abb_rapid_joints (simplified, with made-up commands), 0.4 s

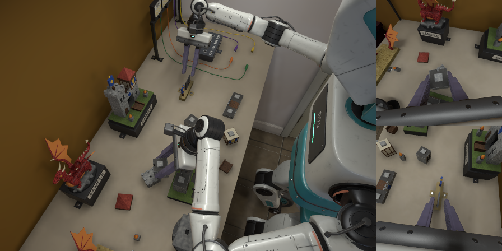R joints 71 38 -48 57 -95 99 -73, 591 -284 929, 2 42 -91, 100 -4 0, 28. L joints 73 30 -71 110 -137 108 89, 542 162 946, 52 24 -82, 40 -92 -1, 44. Torso joints 336. Base. Camera 349 446 1715, 17 -51 -84, -95 -31 0
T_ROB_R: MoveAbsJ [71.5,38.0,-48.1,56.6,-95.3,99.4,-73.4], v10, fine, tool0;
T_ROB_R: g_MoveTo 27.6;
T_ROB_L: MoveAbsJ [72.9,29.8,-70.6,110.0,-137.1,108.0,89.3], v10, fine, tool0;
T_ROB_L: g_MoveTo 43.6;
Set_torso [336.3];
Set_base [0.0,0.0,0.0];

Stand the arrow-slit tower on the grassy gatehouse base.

T_ROB_R: MoveAbsJ [71.6,38.0,-48.0,56.5,-95.3,99.5,-73.4], v10, fine, tool0;
T_ROB_L: MoveAbsJ [82.4,21.0,-80.7,99.9,-128.6,112.9,110.2], v150, fine, tool0;
T_ROB_L: g_MoveTo 33.6;
Set_torso [334.8];
